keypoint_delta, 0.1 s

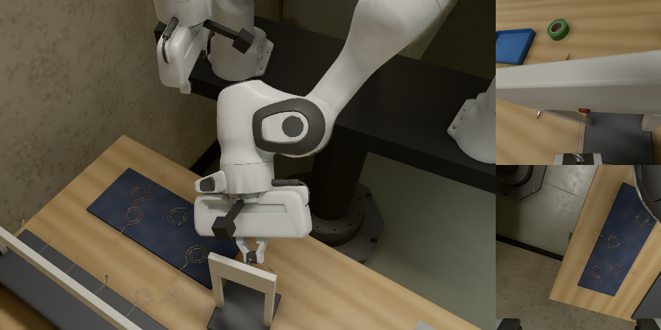R -98 520 620, 3 100 -5, -21 -4 -98, 80. L 6 685 341, 7 65 -75, -90 37 23, 1. Camera 851, 0 79 61, 100 1 0

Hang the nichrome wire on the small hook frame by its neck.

R500500500 L500512506494482485502478486
